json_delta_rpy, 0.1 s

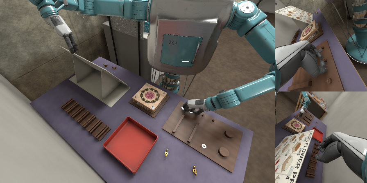R 380 -491 324, 0 0 -100, 61 79 0, 19, tips 15 30 124, 21 64 126, 4 64 125. L 388 120 -3, 0 0 -100, 13 99 0, 6, tips 17 -31 107, 18 -60 108, 6 -43 67. Base. Camera 830 -54 656, -61 -18 -77, -25 97 -3

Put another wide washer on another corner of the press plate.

{"right": {"grip": 0.20}, "left": {"position": {"x": 0.4, "y": -0.6, "z": 11.7}, "grip": 0.00}}
